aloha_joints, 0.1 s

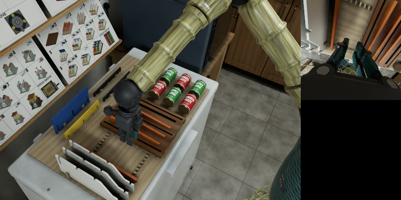R joints 134 25 41 104 -52 -61 74, 727 -101 1000, 0 0 -100, -39 -92 0, 22. Torso joints 577. Camera 600 485 1884, 6 -66 -75, -99 -14 4
[2.346, 0.436, 0.724, 1.810, -0.914, -1.068, 1.293, 0.20, 0.577]

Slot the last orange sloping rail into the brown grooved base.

[2.327, 0.365, 0.765, 1.756, -0.881, -1.080, 1.318, 0.20, 0.577]
